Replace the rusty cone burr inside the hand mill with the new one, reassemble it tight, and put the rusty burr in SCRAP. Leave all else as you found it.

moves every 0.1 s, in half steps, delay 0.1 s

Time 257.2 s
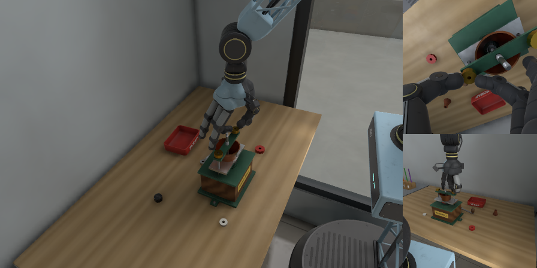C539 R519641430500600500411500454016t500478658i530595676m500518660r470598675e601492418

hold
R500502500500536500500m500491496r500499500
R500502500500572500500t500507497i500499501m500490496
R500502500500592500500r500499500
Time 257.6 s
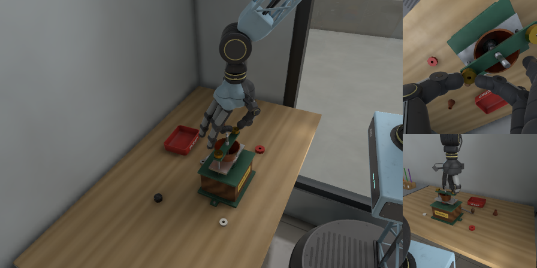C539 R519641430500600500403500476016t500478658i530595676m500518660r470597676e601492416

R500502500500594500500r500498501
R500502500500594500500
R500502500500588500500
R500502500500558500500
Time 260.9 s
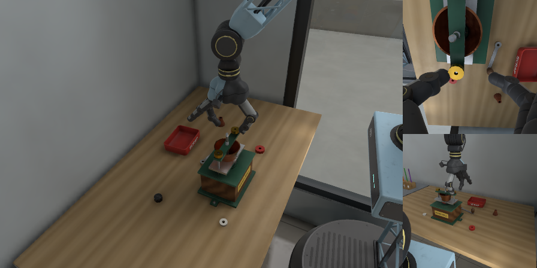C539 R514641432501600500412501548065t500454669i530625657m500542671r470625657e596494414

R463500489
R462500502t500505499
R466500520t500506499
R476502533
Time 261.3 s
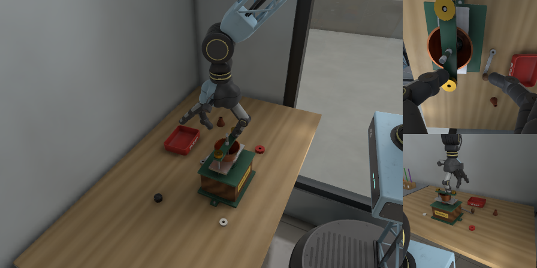C539 R507641430501600500412501548065t500453669i530625657m500542671r470625657e591496414

R493500541t500506499
R510502544t500504499
R524502538
R531502525t500497501
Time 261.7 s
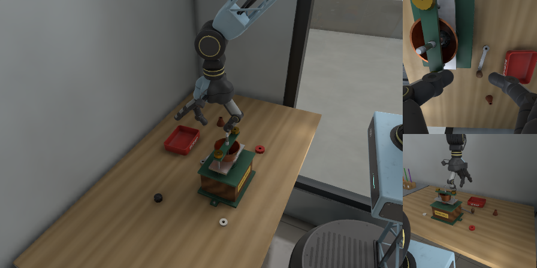C539 R505641438501600500413501549057t500462667i530625657m500542671r470625657e591496417

R537502511t500495501
R540502500t500494502
R535502481t500493502
R526502467t500491502
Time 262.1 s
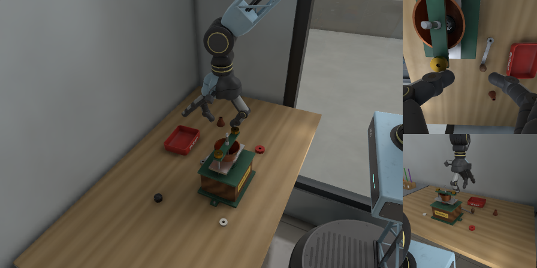C539 R512641440500600500412500548057t500462667i530625657m500542671r470625657e595494416

R512502459t500491502
R495502456
R480502463t500496501
R470500473
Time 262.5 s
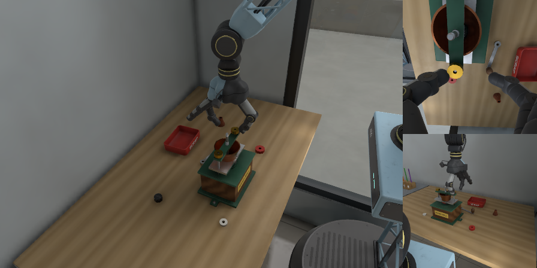C539 R514641433501600500412500548067t500452669i530625657m500542671r470625657e596494414

R466500486t500501500
R465500499t500504499
R468500516t500505499
R475500529t500506499
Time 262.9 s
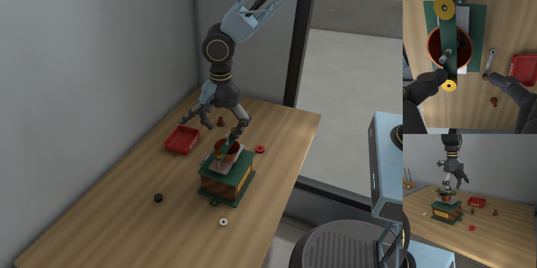C539 R507641430501600500412501548068t500450670i530625657m500542671r470625657e591496414

R489500540t500507498
R506502542499498501500t500506499
R522500546t500508499
R536500549t500505499
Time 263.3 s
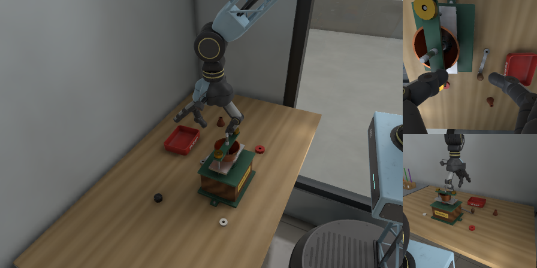C539 R505641437500600500413500550058t500461667i530625657m500542671r470625657e590497416

R543502522t500499501
R540504500t500497501
R535500484t500495501
R531500471t500493502
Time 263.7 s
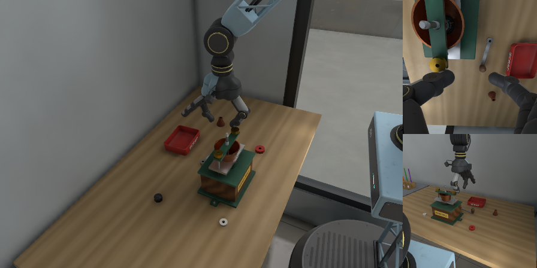C539 R512641440500600500412500548056t500463667i530625657m500542671r470625657e595494417

R514500460t500492502
R500502458t500492502
R493502470
hold
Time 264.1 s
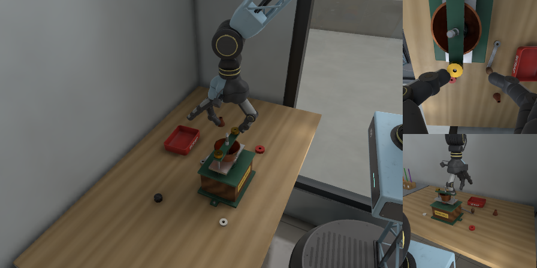C539 R514641433500600500412500547065t500453669i530625657m500542671r470625657e597494414

Rt500501500
Rt500502499
Rt500503499
R493500496t500504498
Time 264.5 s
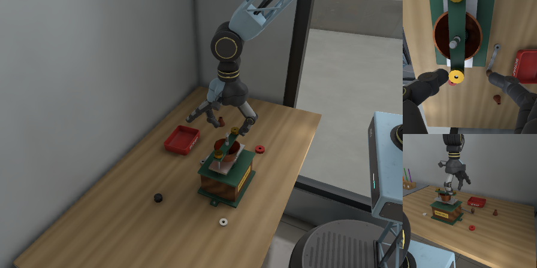C539 R514641433500600500412500548066t500453669i530625657m500542671r470625657e597494414

R483498486t500504499
R472498483t500505499
R463500489
R463500503t500506499
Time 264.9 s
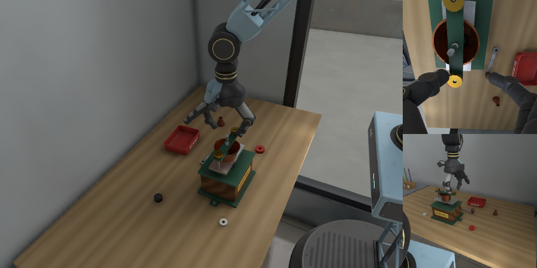C539 R510641430500600500412500548065t500453668i530625657m500542671r470625657e594495413

R465502519
R476500530t500506499
R491500541t500505499
R508500541t500503500
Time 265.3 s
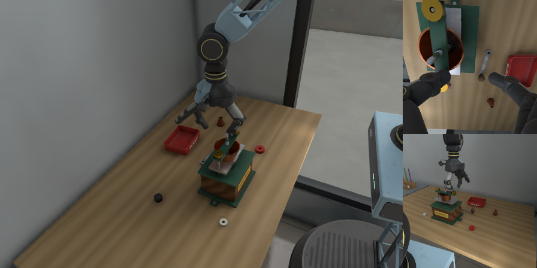C539 R504641433500600500412500548060t500458668i530625657m500542671r470625657e590497415

R520502537
R527502527t500498501
R536502518t500496502
R538502504t500494502
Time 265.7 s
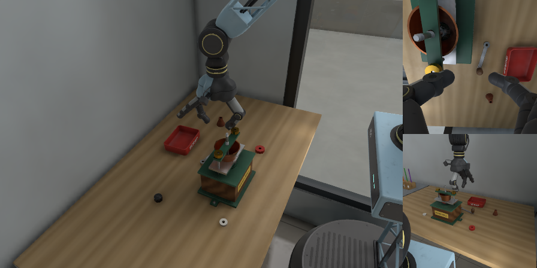C539 R508641440500600500412500548056t500463667i530625657m500542671r470625657e593496417

R538502487t500493502
R529502473t500493502
R518502462t500492501
R501502459
